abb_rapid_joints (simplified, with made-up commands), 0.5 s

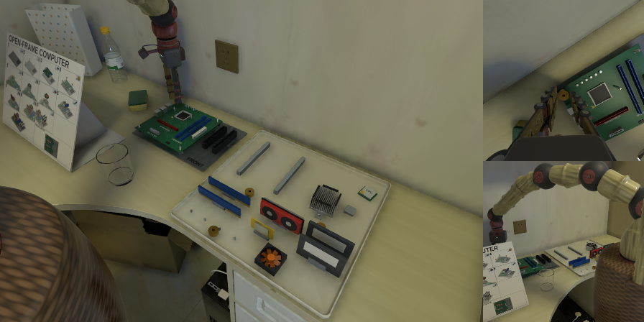R joints -6 65 16 45 0 54 54, 820 81 836, -1 0 -100, -75 -66 0, 29. Torso joints 313. Base. Camera -2 -407 1379, 70 21 -68, 29 -96 0
MoveAbsJ [-5.8,65.1,16.1,45.1,0.1,53.6,54.4], v10, fine, tool0;
g_MoveTo 28.5;
Set_torso [313.1];
Set_base [0.0,0.0,0.0];

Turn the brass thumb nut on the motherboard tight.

MoveAbsJ [-5.8,64.7,15.8,45.1,-0.3,54.4,-8.0], v20, fine, tool0;
Set_base [-0.2,0.0,0.0];
